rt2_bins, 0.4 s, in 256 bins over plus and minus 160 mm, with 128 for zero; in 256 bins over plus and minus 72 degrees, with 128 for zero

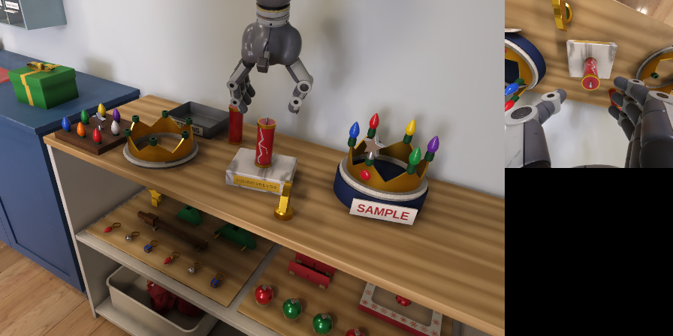R 714 -155 1005, 26 7 -96, -25 97 0, 81, tips 0 -53 176, 30 52 178, 0 52 178, -30 51 178. Camera 48 -467 1287, 76 39 -53, 49 -87 6

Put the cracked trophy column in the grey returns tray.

0 130 130 118 128 126 128 119 128 128 128 128 128 128 128 128 128 128 128 128
